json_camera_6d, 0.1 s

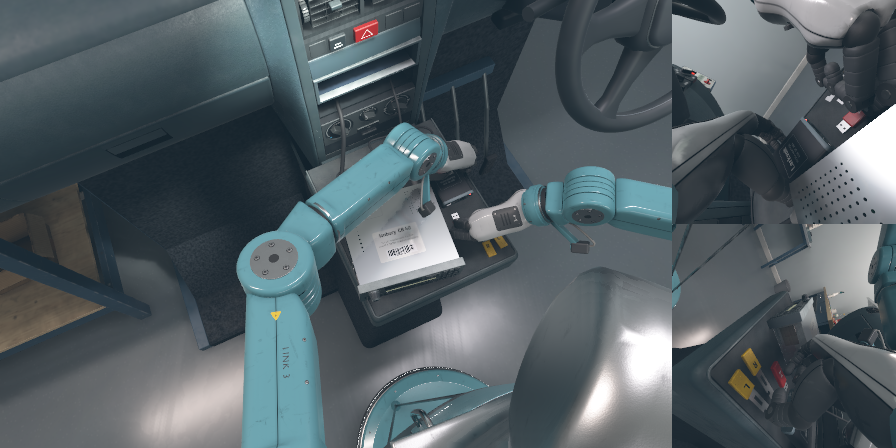R 250 -2 837, -13 -5 99, -94 31 -11, 14, tips 17 26 106, 17 66 108, 6 44 74. L 210 -98 874, -2 19 98, -91 39 -10, 67, tips 14 -6 125, 21 -88 126, 4 -87 126. Base. Camera 804, -7 -37 -93
{"right": {"position": [0.250, -0.002, 0.837], "rotation": [0.307, 0.948, 0.085, -0.943, 0.315, -0.108], "gripper": 0.014, "thumb": [0.017, 0.026, 0.106], "index": [0.017, 0.066, 0.108], "middle": [0.006, 0.044, 0.074]}, "left": {"position": [0.210, -0.098, 0.874], "rotation": [0.403, 0.899, -0.169, -0.915, 0.392, -0.096], "gripper": 0.067, "thumb": [0.014, -0.006, 0.125], "index": [0.021, -0.088, 0.126], "middle": [0.004, -0.087, 0.126]}, "base": [0.000, 0.000, 0.000]}

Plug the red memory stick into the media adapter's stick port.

{"right": {"position": [0.240, 0.002, 0.837], "rotation": [0.305, 0.949, 0.083, -0.944, 0.313, -0.105], "gripper": 0.014, "thumb": [0.017, 0.026, 0.106], "index": [0.017, 0.068, 0.108], "middle": [0.006, 0.044, 0.075]}, "left": {"position": [0.210, -0.098, 0.874], "rotation": [0.407, 0.898, -0.167, -0.913, 0.396, -0.092], "gripper": 0.060, "thumb": [0.015, -0.009, 0.125], "index": [0.021, -0.084, 0.126], "middle": [0.004, -0.082, 0.126]}, "base": [0.000, 0.000, 0.000]}
